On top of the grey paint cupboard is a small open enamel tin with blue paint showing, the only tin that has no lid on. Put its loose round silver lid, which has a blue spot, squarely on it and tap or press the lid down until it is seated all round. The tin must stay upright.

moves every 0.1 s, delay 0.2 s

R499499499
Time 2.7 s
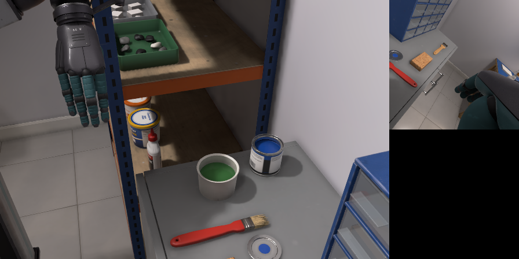C537 R455596391500600499528500404093t515490622i521603619m504605623r487605619l472601598e421551407

hold
Ri501500500r500493502l500498501
Ri502500500m501500500r500464501l501481507
Rm502500500r501442485l504457503
Rm502500500r503439464l509440482
Ri501500500r504461461l509451468
Rr503483472l507474470
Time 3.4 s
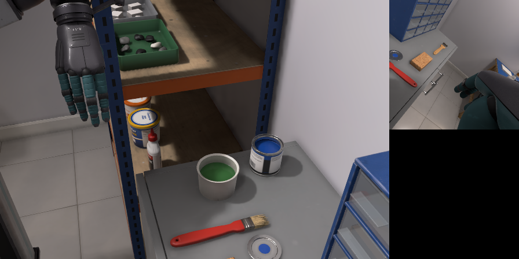C537 R455596391500600499528499404093t515490622i523603619m505605623r487559615l474571605e421551407

Rl503492483
Rr500499494
R505501496500498500500t500504500i500497501m500496500
R513504492500495500500t500507500i500494502m500493500r500500498l501500499
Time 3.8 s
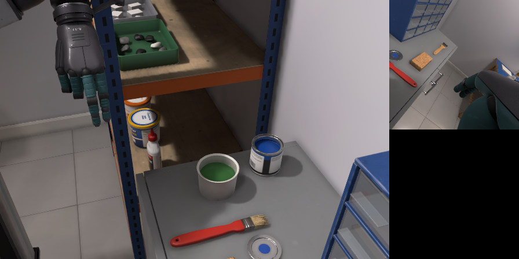C537 R455596391500600499528499404093t515490622i524603619m506605623r491531580l481533572e421551407

R524508488500490500500t500510500i500491503m500490500
R534511483500487500500t500510500i500492502m500490500
R541513480499485500500t500505500i500497501m500495500
R545515478499484500500t500503500i500497501m500497500
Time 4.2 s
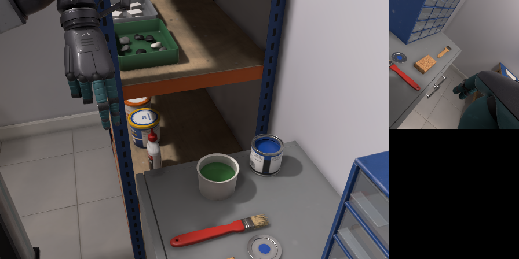C537 R463598388499600499537500407083t515498622i524596621m506597623r491532578l482532571e427554402

R546515478499484500500t500511500i500494501m500494500r500499498l501500499
R546515477500485499500t500501500i500498501m500499500r500500499l501500500
R546515477500485499500t500499500
R546515477500484499500l500500501
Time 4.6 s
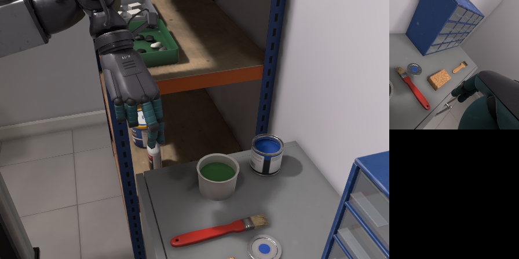C537 R481605379497600498557500418068t515507622i524590623m506590623r491531578l482532570e441559393

R546515478499484499500
R546516478499484499500
R545518478499484499500
R545520478500485499500
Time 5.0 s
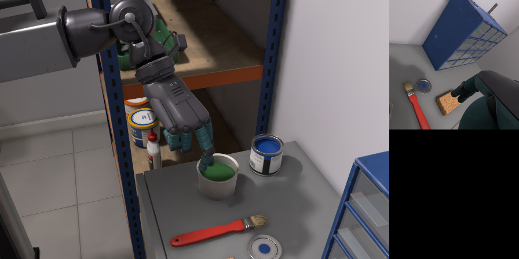C537 R501612371497600497574500432074t515503622i524592622m506592623r491532578l481532571e455564383

R543523479500485499500
R541527479499484499500
R535532482499484500500
R528537486500485500500
